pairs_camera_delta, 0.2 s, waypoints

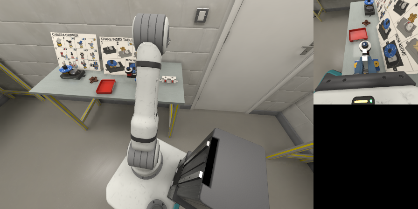R -122 -292 772, -71 38 60, 9 -79 61, 11. Base. Head -62 52. Camera 632, 0 -62 -79

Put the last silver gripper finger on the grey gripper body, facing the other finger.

position x=-1 y=+3 z=+3 grip=-11 | base forward=+0 left=+0 turn_left=+0.0
